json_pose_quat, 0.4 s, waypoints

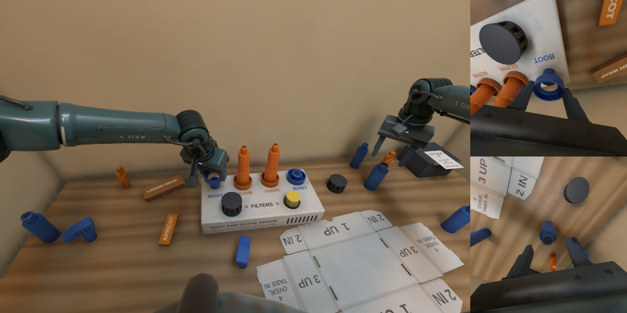R 512 -544 132, -1 -1 -100, 74 67 -1, 62. L 533 -7 117, 29 -17 -94, 51 86 1, 57. Base. Head -8 41. Camera 113 -12 542, 75 -11 -66, -14 -99 0
{"right": {"position": [0.512, -0.544, 0.132], "rotation": [0.002, -0.405, -0.914, 0.007], "gripper": 0.062}, "left": {"position": [0.533, -0.007, 0.117], "rotation": [0.166, 0.263, 0.950, -0.043], "gripper": 0.057}, "base": [0.000, 0.000, 0.000], "head": [-0.141, 0.714]}

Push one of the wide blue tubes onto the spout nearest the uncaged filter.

{"right": {"position": [0.511, -0.543, 0.126]}, "left": {"position": [0.533, -0.007, 0.113], "rotation": [0.167, 0.265, 0.949, -0.043], "gripper": 0.054}}
